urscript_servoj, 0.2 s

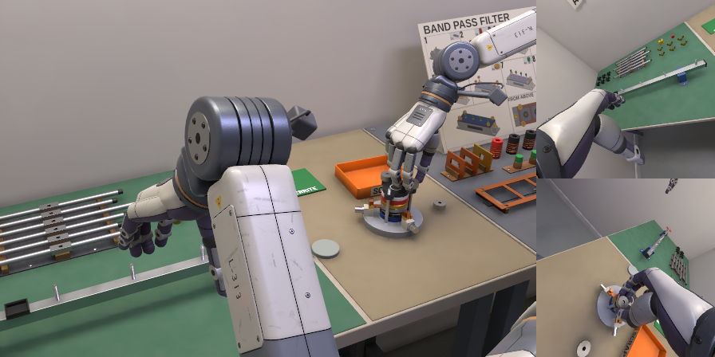R joints 122 42 -130 108 -43 38 131, 484 -107 95, 0 0 -100, 9 100 0, 22, tips 15 28 124, 24 66 125, 6 65 125, -10 40 66, -22 39 59. L joints 21 78 18 116 80 -97 21, 438 446 242, 0 0 -100, -100 0 0, 96, tips 15 12 123, 21 -106 124, 4 -106 125, -13 -107 122, -28 -104 102. Torso joints 633. Base. Camera -7 771 665, 61 -62 -50, -72 -70 -1
servoj([2.1234, 0.7368, -2.2724, 1.8914, -0.7487, 0.6593, 2.2838]) # right
rq_move(196) # right
set_thumb([0.015, 0.028, 0.124]) # right
set_index([0.024, 0.066, 0.125]) # right
set_middle([0.006, 0.065, 0.125]) # right
set_ring([-0.010, 0.040, 0.066]) # right
set_little([-0.022, 0.039, 0.059]) # right
servoj([0.3750, 1.3541, 0.3107, 2.0171, 1.3961, -1.6902, 0.3734]) # left
rq_move(0) # left
set_thumb([0.015, 0.012, 0.123]) # left
set_index([0.021, -0.106, 0.124]) # left
set_middle([0.004, -0.106, 0.125]) # left
set_ring([-0.013, -0.107, 0.122]) # left
set_little([-0.028, -0.104, 0.102]) # left
set_torso([0.633])
set_base([0.000, 0.000, 0.0000])

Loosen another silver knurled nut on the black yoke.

servoj([2.1130, 0.7378, -2.2629, 1.8847, -0.7450, 0.6720, 2.2636]) # right
rq_move(211) # right
set_thumb([0.015, 0.030, 0.124]) # right
set_index([0.024, 0.061, 0.125]) # right
set_middle([0.006, 0.060, 0.125]) # right
set_ring([-0.010, 0.041, 0.066]) # right
set_little([-0.021, 0.039, 0.059]) # right
set_base([0.000, 0.000, -0.0001])
